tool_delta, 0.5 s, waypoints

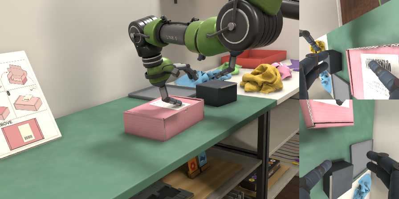R 198 198 1149, -57 71 42, -56 -71 43, 66, tips 0 -42 145, 12 41 147, -12 41 147. L 97 251 1042, 67 62 42, -52 79 -33, 77, tips 0 47 146, 12 -48 146, -12 -47 147. Base. Camera 1189, -1 26 97, 100 6 0

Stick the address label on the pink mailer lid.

R500500501500500500501t500500500i500500500m500500500 L501508506500500500512t500512499i500500500m500500500 B500500500
